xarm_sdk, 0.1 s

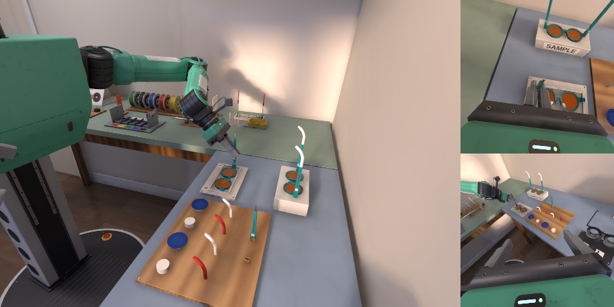R 434 -203 266, 44 72 -53, 84 -55 -5, 110. L 560 327 71, 67 11 -74, 16 -99 0, 5. Base. Camera 839 -321 456, -37 80 -48, 90 43 2
right.set_servo_cartesian([433.9, -203.1, 266.2, -175.0, -58.0, 52.7])
right.set_gripper_position(850)
left.set_servo_cartesian([560.1, 326.9, 70.8, 179.6, -42.6, 9.5])
left.set_gripper_position(39)
base.move(0.0, 0.0, 0.0)

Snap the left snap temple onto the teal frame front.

right.set_servo_cartesian([434.0, -203.0, 266.1, -174.9, -58.0, 52.6])
left.set_servo_cartesian([559.6, 327.1, 65.9, 179.6, -42.6, 9.5])
left.set_gripper_position(0)
base.move(0.1, 0.0, 0.0)
